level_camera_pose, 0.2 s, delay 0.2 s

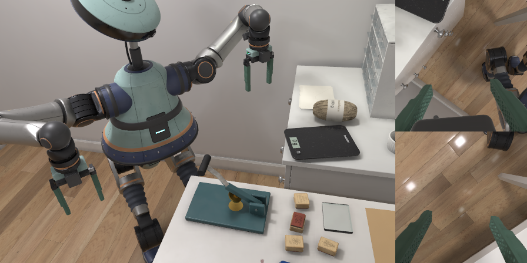R -370 664 623, 0 100 0, 88 0 47, 80. L 160 598 1074, 0 100 0, -88 0 -47, 80. Camera 816, -6 59 81, 100 10 0
R407666406500600500588500547080 L540649518500600500412500453080

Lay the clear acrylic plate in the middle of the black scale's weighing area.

R407671406 L540654518
